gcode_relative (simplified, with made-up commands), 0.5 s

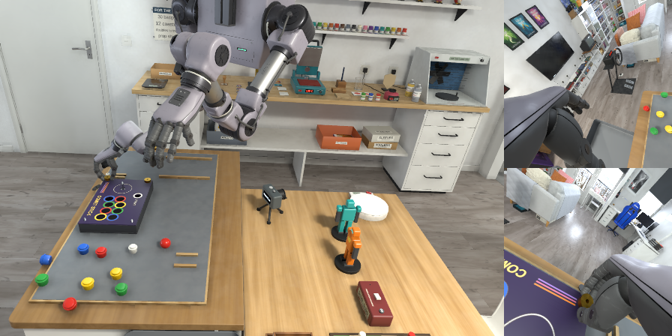R 373 -358 952, 0 1 -100, 53 -85 -1, 18, tips 14 29 124, 22 61 125, 5 62 125, -12 43 56, -28 40 51. L 589 256 1362, 0 0 -100, -100 0 0, 96, tips 15 12 123, 26 -105 124, 5 -106 125, -16 -106 122, -40 -102 103. Base. Camera 1079 794 1723, -73 -48 -48, -58 81 7

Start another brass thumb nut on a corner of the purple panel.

T1 G91 G1 X-1.3 Y-1.0 Z0.2 A0.1 B-0.2 C-59.6 S3.0
